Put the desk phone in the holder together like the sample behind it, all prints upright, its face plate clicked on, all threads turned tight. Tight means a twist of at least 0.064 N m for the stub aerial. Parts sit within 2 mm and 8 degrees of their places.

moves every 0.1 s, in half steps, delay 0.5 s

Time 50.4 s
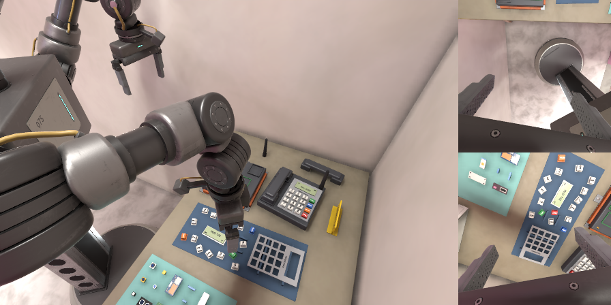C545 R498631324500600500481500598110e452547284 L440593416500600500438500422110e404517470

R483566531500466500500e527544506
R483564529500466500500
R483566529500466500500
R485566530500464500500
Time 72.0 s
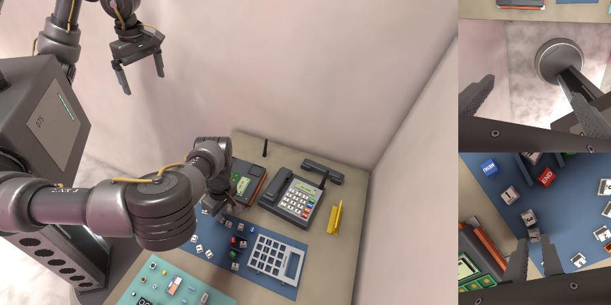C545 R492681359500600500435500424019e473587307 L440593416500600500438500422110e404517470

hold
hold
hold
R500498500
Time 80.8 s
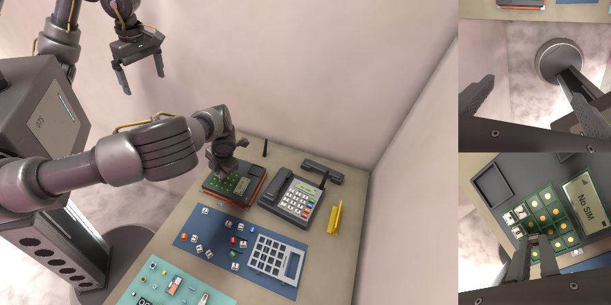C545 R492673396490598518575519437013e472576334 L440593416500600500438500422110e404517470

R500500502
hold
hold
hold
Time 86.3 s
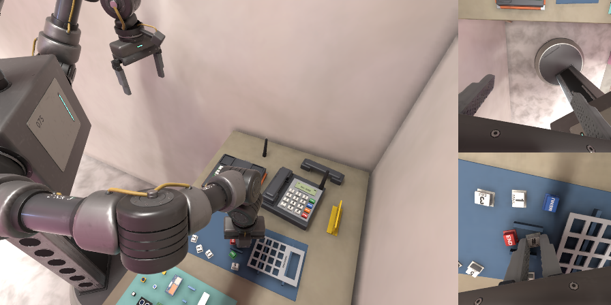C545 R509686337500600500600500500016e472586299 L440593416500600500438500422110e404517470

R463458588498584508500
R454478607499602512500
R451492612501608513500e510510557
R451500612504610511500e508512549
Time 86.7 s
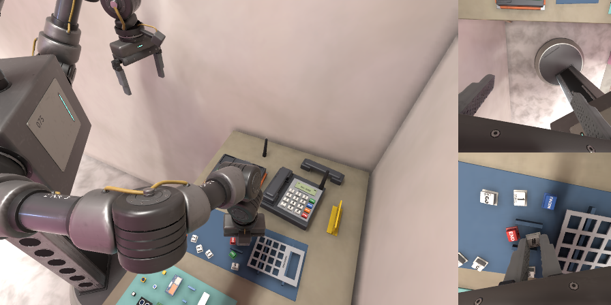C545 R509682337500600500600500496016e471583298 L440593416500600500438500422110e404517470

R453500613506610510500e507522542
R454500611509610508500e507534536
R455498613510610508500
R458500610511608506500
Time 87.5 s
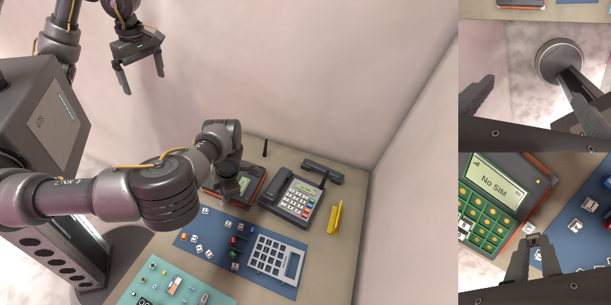C545 R494673374492599510529512405016e474585315 L440593416500600500438500422110e404517470

R498514508
R500512498
hold
hold
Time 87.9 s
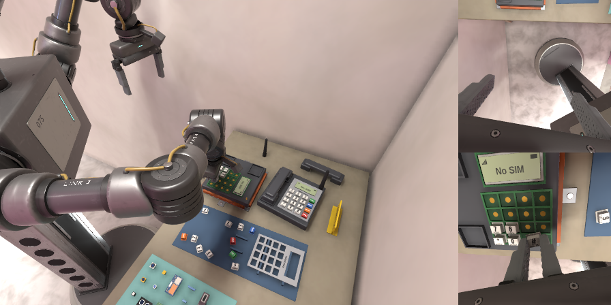C545 R487673392498598519470518406016e475593322 L440593416500600500438500422110e404517470

hold
R498504500
R498508500502498498500
R500510498
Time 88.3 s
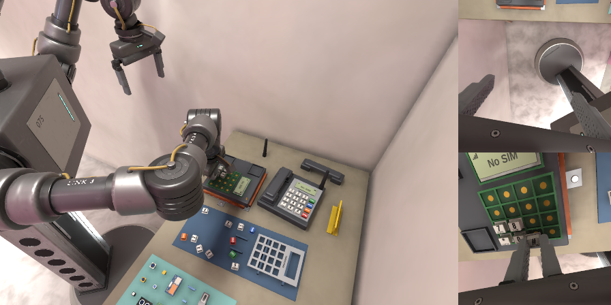C545 R485675397501598521454519413016e475595324 L440593416500600500438500422110e404517470

R502506498
R500504498
R500504498
hold
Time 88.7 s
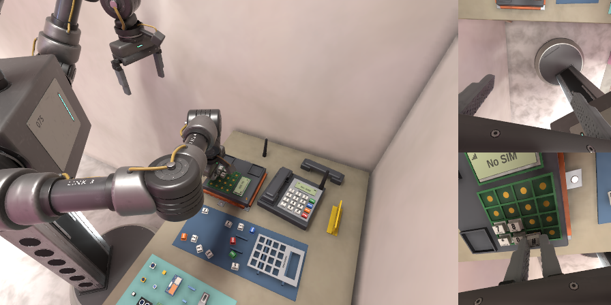C545 R485675397501598521454519413016e475595324 L440593416500600500438500422110e404517470

R500502498498500502506
hold
R500498498500500500500
R500500500
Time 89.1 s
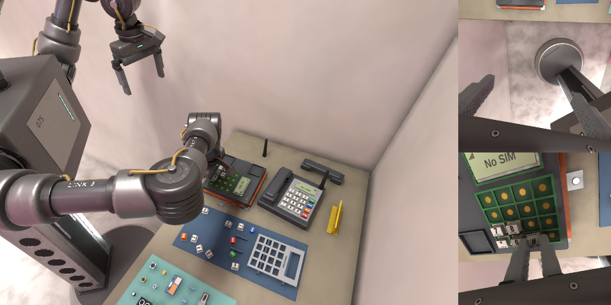C545 R485677397501598522455520413016e475596323 L440593416500600500438500422110e404517470

hold
hold
hold
R498492500
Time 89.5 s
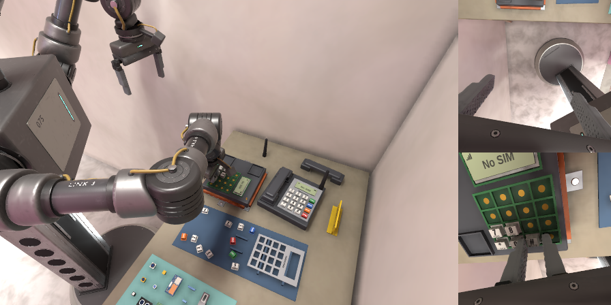C545 R485677396501598521455519413022e475596324 L440593416500600500438500422110e404517470

R498486500
R501482496500502500500
R505484485498510500497e500480490
R517490448494532501500e499464467
R528496408489554502500e498468444 Le500500500
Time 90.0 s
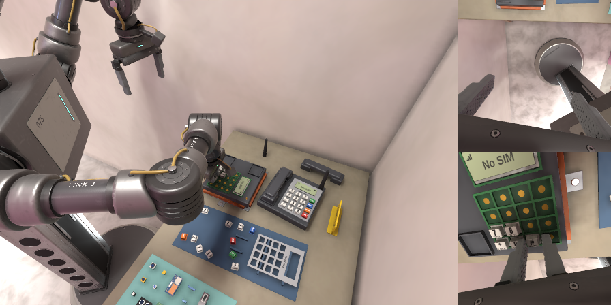C545 R485677396501598521455519413022e475597323 L440593416500600500438500422110e404517470

R538500371487574505500e496470425
R544498354486584507500e491468416
R546502344486590509500e487464419
R543506348487590512500e484476423
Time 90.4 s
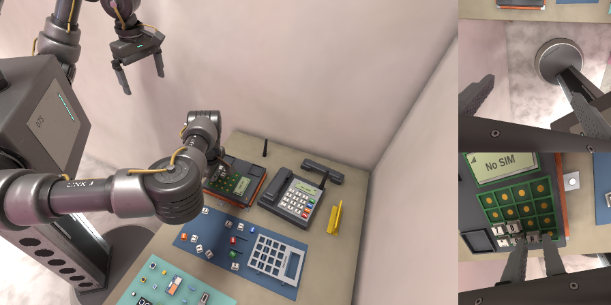C545 R485675396501598521454519413022e475594322 L440593416500600500438500422110e404517470

R539516357489586512500e484482433
R533530374492576510500e487502446
R523534413494552507500
R512528454497528503500
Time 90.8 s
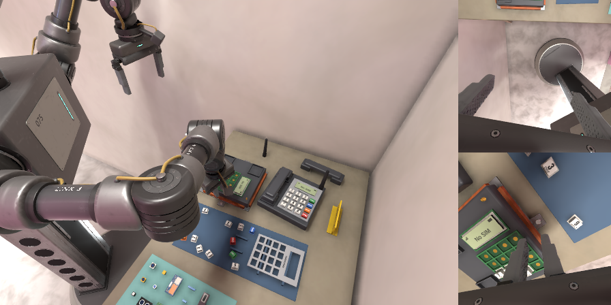C545 R492674374506599511420512442019e474588310 L440593416500600500438500422110e404517471

R503516486
hold
hold
hold
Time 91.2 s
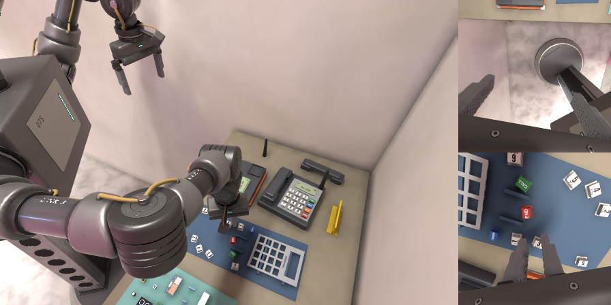C545 R500677346502600502400502494019e471585296 L440593416500600500438500422110e404517470

R500500500
R500508500
R500520500500500502500
R500526502
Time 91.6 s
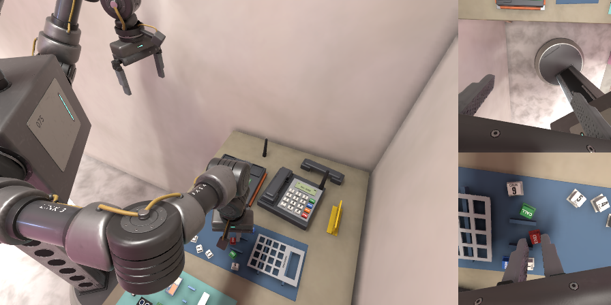C545 R502681340500600500400500507019e470587293 L440593416500600500438500422110e404517470

R500524502
R500516500
R500508498
R500502500500500500492
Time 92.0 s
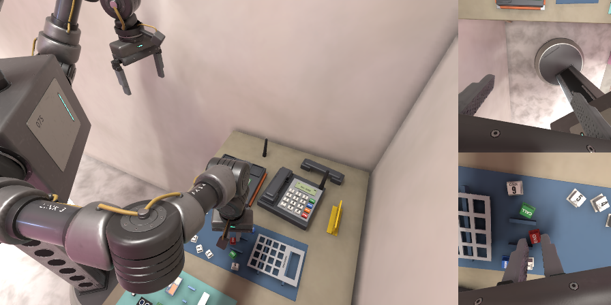C545 R502681340501600500400501507019e470587293 L440593416500600500438500422110e404517470

hold
hold
hold
R500492500
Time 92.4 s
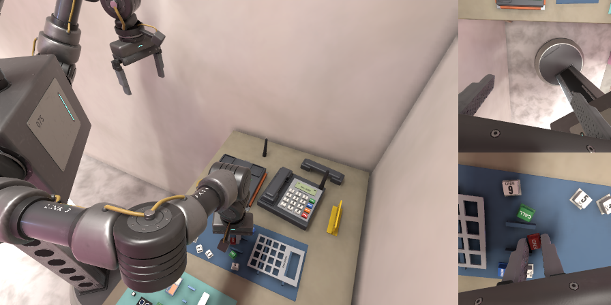C545 R502686340500600500400500507019e471590294 L440593416500600500438500422110e404517470

R498480500
R496464507500502500500
R491448525502506502500
R479442559503514507500
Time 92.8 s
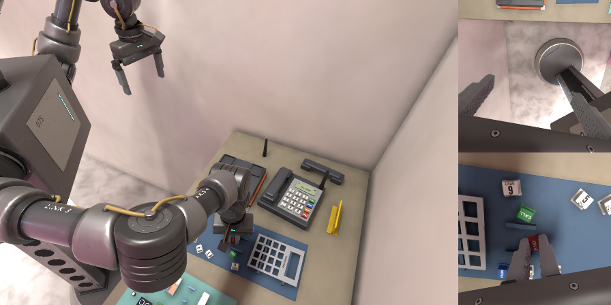C545 R502686340500600500400500507013e471591294 L440593416500600500438500422110e404517470

R462450600506522511500e510468557
R451468633509528514500e513474581
R446486648511532515500e514492589
R445494650511534515500e512512585
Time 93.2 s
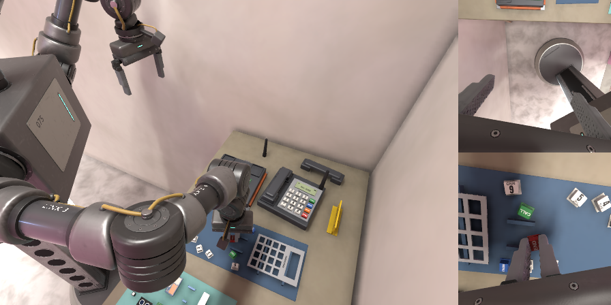C545 R501682341500600500400500508013e471589294 L440593416500600500438500422110e404517470

R446500646513534515500e509526580
R455500623512528513500
R467504587509520508500
R484508548505512503500
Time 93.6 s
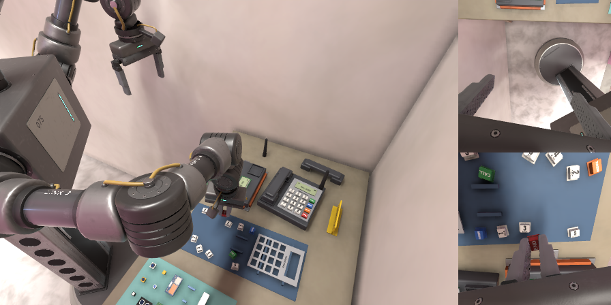C545 R494673360493600505403492522013e472583304 L440593416500600500438500422110e404517470

R492514519
R500512502
hold
hold
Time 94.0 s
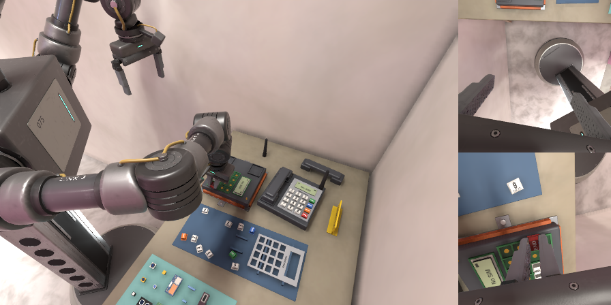C545 R484673387486598515411481541013e474586320 L440593416500600500438500422110e404518470

R500500500
hold
R500502500
R500504500
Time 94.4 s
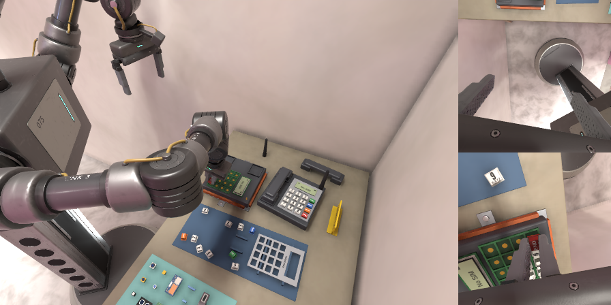C545 R483675391486598517413480544013e474589323 L440593416500600500438500422110e403518470

R500508500
R500508500
R500508500
R500506498
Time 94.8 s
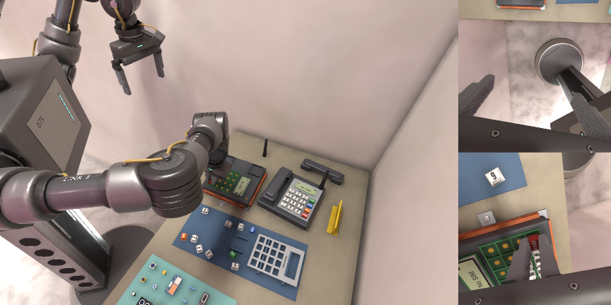C545 R483675391486598517412480544013e474590323 L440593416500600500438500422110e404518470

hold
hold
R500498498500500500506
hold
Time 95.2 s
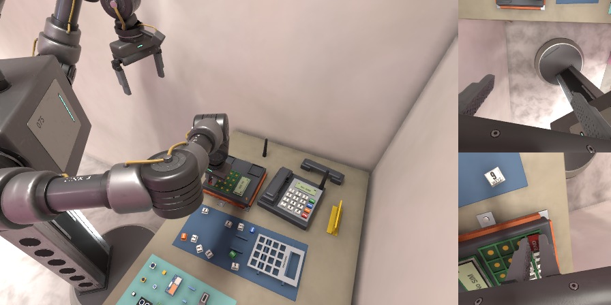C545 R483677391486598517412480544013e475591323 L440593416500600500438500422110e404518470

hold
hold
hold
hold
R500494500
